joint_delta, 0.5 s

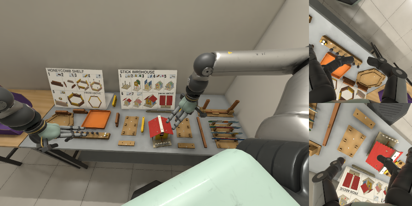R joints 122 68 -122 134 -80 7 51, 383 -320 187, 1 1 -100, -20 98 1, 79, tips 0 -49 145, 23 103 129, 0 48 146, -23 102 129. L joints 113 51 -121 111 -73 9 68, 492 291 164, 0 0 -100, -18 98 0, 28, tips 0 24 129, 23 -103 129, 0 -22 130, -23 -101 131. Torso joints 736. Base. Camera 127 -32 681, 62 -26 -74, -39 -92 0

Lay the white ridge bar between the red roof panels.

R630585383469460512248501t500499500i500499500m500500500r500499500 L500499500499500500500501t500501500i500501501m500500500r500498498 B500500500
